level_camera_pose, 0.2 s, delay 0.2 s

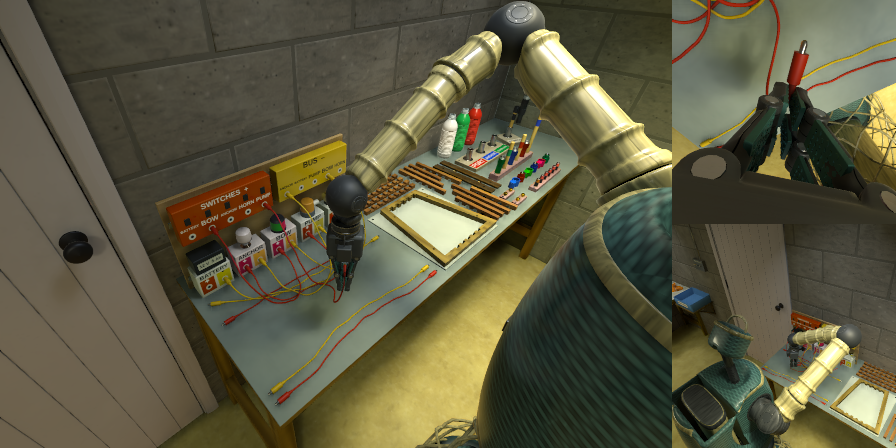R 24 623 560, 0 100 -8, 100 -1 -9, 5. Camera 762, 0 63 78, 100 -1 0
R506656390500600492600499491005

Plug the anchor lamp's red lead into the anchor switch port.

R479644390502600492597500526000
